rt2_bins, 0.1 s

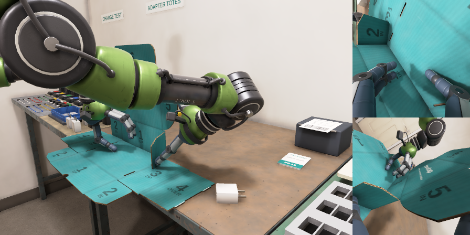R 493 -140 121, 9 99 -8, 36 4 93, 126, tips 0 -107 123, 12 102 129, -12 102 129. L 460 6 41, 33 -51 -79, -42 67 -61, 58, tips 0 38 145, 12 -38 146, -12 -38 146. Base. Camera 49 -602 299, 71 66 -26, 67 -74 -3

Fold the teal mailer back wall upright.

0 130 133 123 136 124 124 0 128 129 127 128 128 128 128 128 128 128 128 128 128 128 128 93 128 128 128 128 128 128 128 128 128 128 128 128
